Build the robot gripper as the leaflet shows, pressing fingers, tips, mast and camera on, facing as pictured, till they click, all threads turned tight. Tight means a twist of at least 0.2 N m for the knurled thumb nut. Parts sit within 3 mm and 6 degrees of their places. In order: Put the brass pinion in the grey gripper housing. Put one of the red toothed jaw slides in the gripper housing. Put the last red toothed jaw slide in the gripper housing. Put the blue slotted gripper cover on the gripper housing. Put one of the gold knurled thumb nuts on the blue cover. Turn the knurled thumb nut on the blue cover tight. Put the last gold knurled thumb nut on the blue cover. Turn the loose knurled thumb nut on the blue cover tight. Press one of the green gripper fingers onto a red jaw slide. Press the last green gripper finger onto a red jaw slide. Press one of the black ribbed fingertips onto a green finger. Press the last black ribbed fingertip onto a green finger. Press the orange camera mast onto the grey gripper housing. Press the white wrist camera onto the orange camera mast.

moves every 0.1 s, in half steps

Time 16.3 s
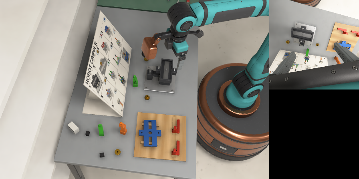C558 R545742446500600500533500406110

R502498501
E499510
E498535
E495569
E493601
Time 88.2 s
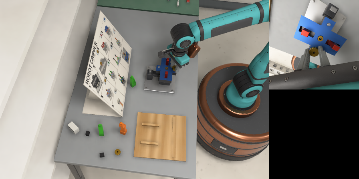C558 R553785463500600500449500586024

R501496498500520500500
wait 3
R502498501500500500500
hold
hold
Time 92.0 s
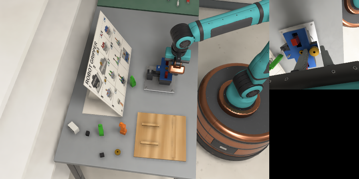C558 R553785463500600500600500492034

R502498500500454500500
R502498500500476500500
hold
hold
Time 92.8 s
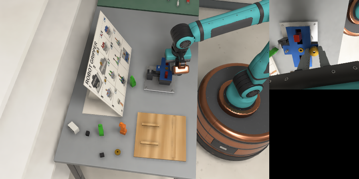C558 R553785463500600500600500508023

R500498500498506500500
R500498500498526500500
R500498500500552500500
R500498500500586500500
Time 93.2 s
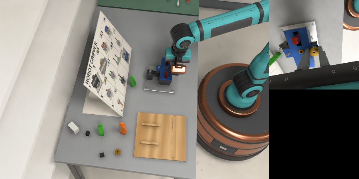C558 R553785463500600500599500488023

R500498500500608500500
R502498500500622500500
R502498499500626500500
R502498499500628500500
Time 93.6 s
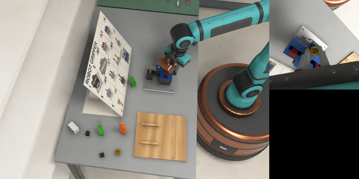C558 R553785463500600500565500424023

R503498500500626500500
R503498500500626500500
R503498499500626500500
R502498498500628500500
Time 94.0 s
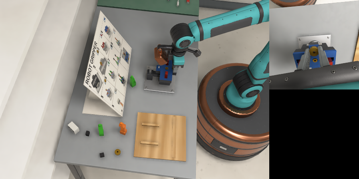C558 R553785463500600500493500400023

R502498498500626500500
R502498498500626500500
R502498499500626500500
R502496499500628500500
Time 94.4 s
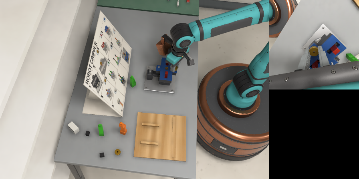C558 R553785463500600500425500434023

R501496499500624500500
R501496498500610500500
R502496496500594500500
R501496496500578500500
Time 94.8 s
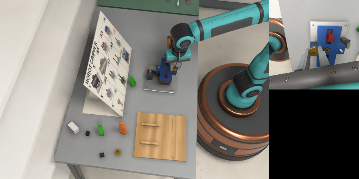C558 R553785463500600500400500494023

R500496498500566500500
R500496498500554500500
R500496498500544500500
R502496498500532500500
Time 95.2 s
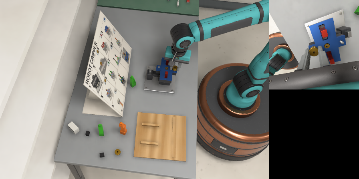C558 R553785463500600500403500525023

R502496498498522500500
R501496498498514501500
R501496498498512501500
R502496499501512502500
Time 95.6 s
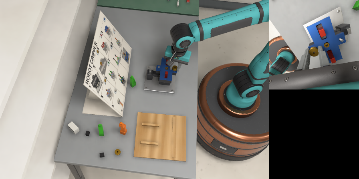C558 R553785463500600500405500532024

R502496499501512502500
hold
hold
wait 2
R502496499500504500500
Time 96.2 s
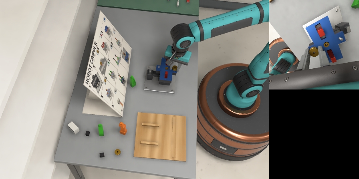C558 R553785463500600500407500536024

R502496499500516500500
R502496499500530500500
R502496499500540500500
R503496501500544500500
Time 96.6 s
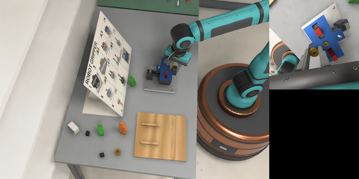C558 R553785462500600500412500548025

R503498501500544500500
R503498501500544500500
R503498500500544500500
R503498500500540500500
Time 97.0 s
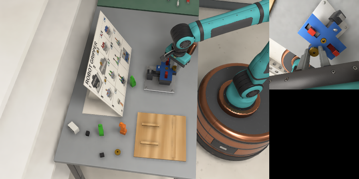C558 R553785463500600500429499570025

R503498500499528499500
hold
hold
R503498500500500500500
hold
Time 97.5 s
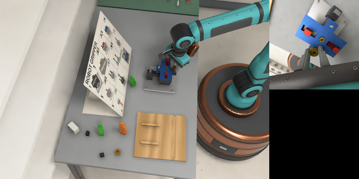C558 R553785463500600500438500578023

R503498500500500500511
hold
hold
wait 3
R500498500500496500500
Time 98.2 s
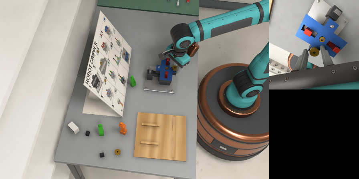C558 R553785463500600500438500578034

R500498500500476500500
R502498501500454500500
R503498500500438500500
R503498500499432501500
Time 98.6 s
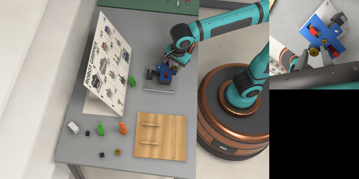C558 R553785463500600500419500558034

R503498500498428501500
R501498502500424500500
R503498501501436502500
R500498500501452502500
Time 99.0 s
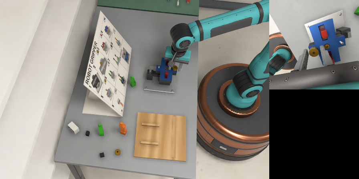C558 R553785463500600500402500519034

R502498500500474500500
hold
R502498500500498500500
R502498500500500502465
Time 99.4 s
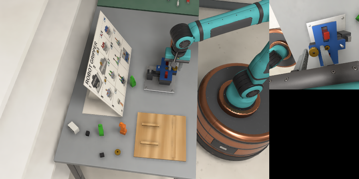C558 R553785462500600500401500511031

hold
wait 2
R502498502500504500500
R502498502500516500500
R502498502500528500500
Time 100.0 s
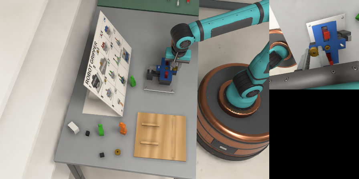C558 R553785463500600500401500514023

R502498500500538500500
R502498500500542500500
R502498500500544500500
R503498501500544500500
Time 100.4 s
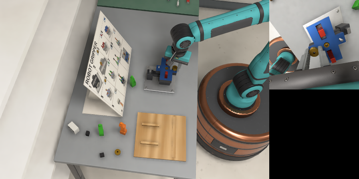C558 R553785463500600500407500536024

R503498501500534500500
R503498501500526500500
R502496499500518500500
R502496499500516500500
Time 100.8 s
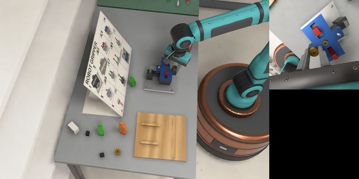C558 R553785463500600500415500552025

R502496499500516500500
R503498501500514500500
R503498501500510500500
hold
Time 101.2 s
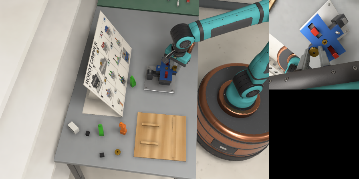C558 R553785463500600500419500559025

hold
R503498500500518500500
R503498500500536500500
R503498500500550500500
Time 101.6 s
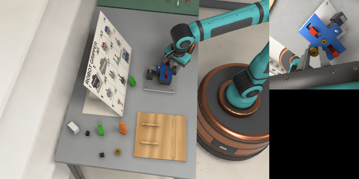C558 R553785463500600500425500566025

R503498500500552500500
R503498500500550500500
R501498498500548500500
R501498498498532499500
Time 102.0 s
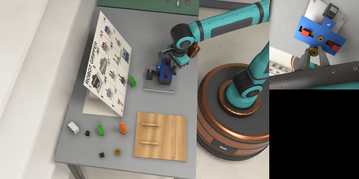C558 R553785463500600501448499586023

hold
hold
hold
R503498499499502502514
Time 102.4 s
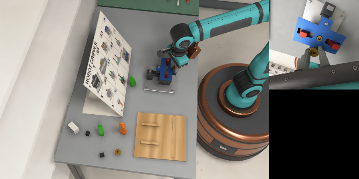C558 R553785463500600500454500589023

hold
hold
R502498501500502500500
R502490501
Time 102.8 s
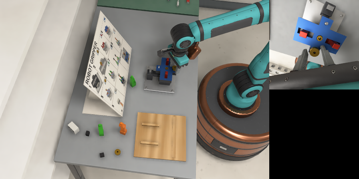C558 R553785462500600500455500589037

R502476501
R503456490500496500500
R504436475500490500500
R501428445500472500509
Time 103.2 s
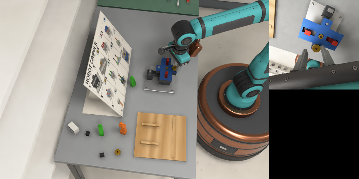C558 R553777460500600500452500588037

R497430412500448500500
R488442389500424500500
R481454378500412500500
R472464377499408499500
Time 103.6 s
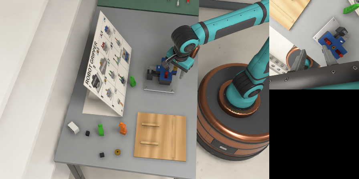C558 R551767441500600501418499558046

R464474377499406498500
R457482379497406499500
R452490381498406501500
R445494384498408500500
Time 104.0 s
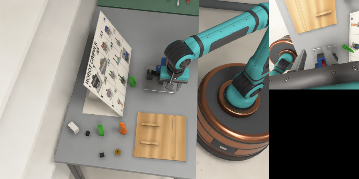C558 R543764419500600501400500503046

R437500386498408500500
R432508389498408500500
R428514393498406502500
R424520399499406502500
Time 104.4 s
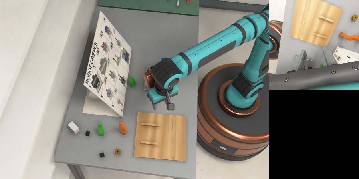C558 R530766399500600500415500448046

R418524405499408502500
R415532410500408500500
R412540416497408500500
R410548424497408500500
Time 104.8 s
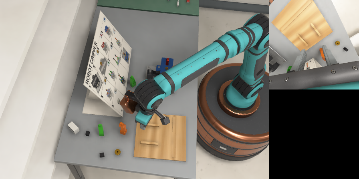C558 R515772383500600501457501410046

R410554431498408501500
R409564439498408501500
R411572445498408500500
R414582455498410500500
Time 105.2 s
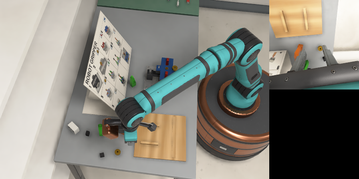C558 R499784371501600500513500401046

R422590465498412502500
R439592477500426502500
R456586487499448502500
R477570493500470500500
